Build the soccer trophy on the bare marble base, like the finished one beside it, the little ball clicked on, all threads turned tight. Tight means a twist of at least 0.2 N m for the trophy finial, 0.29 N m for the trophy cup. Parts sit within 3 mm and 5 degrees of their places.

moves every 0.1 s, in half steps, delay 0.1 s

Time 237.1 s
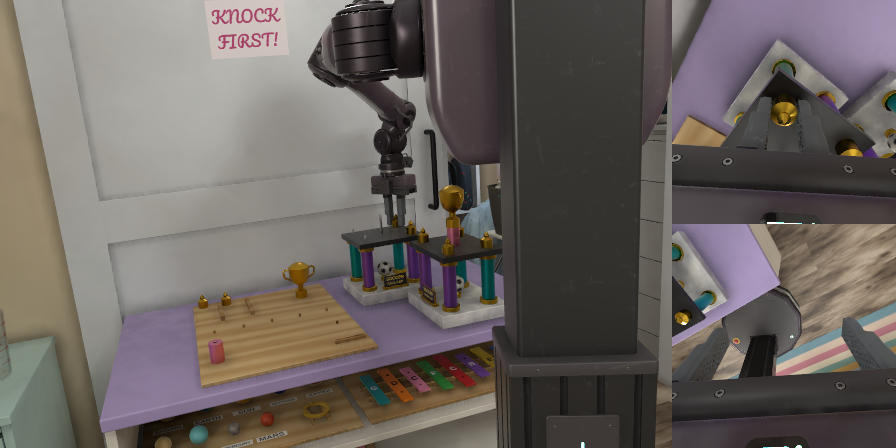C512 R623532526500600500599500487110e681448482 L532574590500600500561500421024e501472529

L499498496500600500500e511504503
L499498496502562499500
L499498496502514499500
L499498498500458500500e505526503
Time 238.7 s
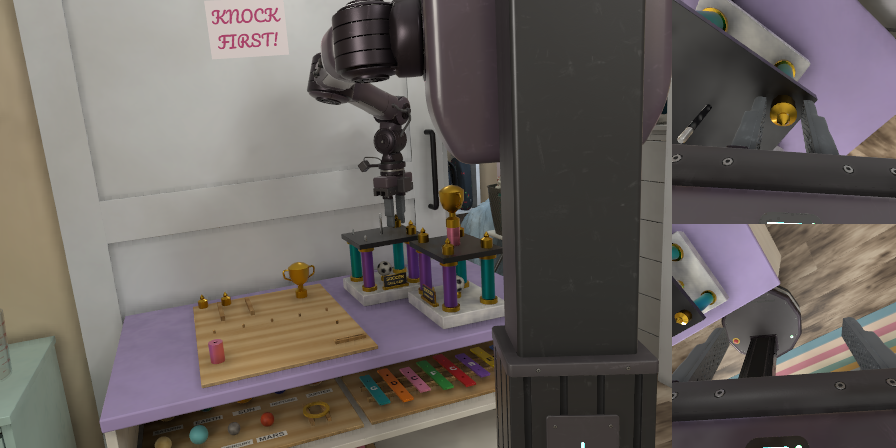C512 R623532526500600500599500487110e681448482 L532574590500600500551500586034e499480528

L499498496500392500500
L501498496500392500500e513506503
L499500496500392500500e510500499
L499498498500392500500e512500499
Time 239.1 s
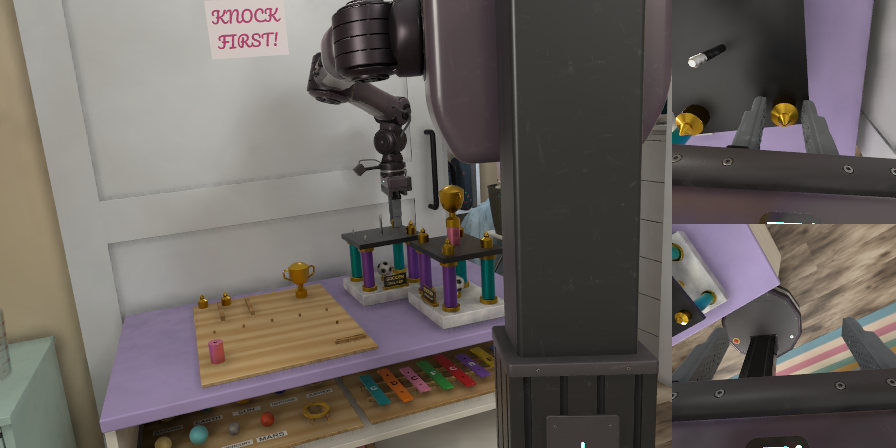C512 R623532526500600500599500487110e681447482 L532574590500600500471500596034e499480528

L497498497500390500500e511502501
L499498496500390500500e511502501
L499498496500392500479e511504501
L501498496500392500500e510506499
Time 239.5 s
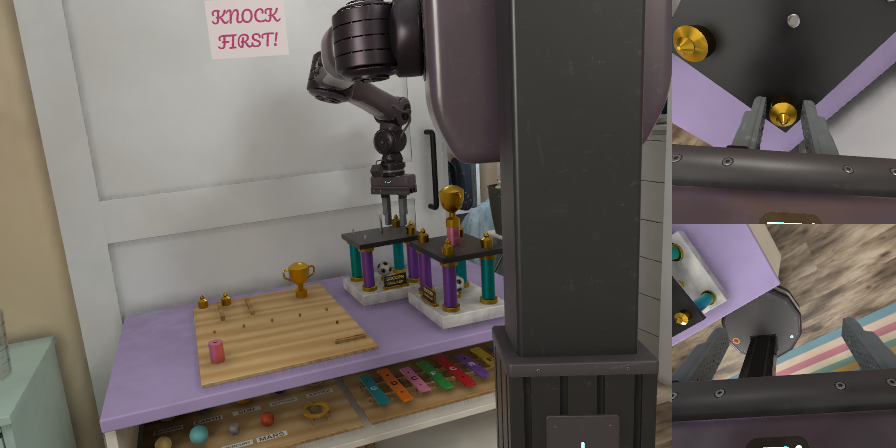C512 R623532526500600500599500487110e681448482 L532574590500600500409500542034e499480528

L499498496500400500500e510504499
L497498497500438500500
L499498496500478500500
hold
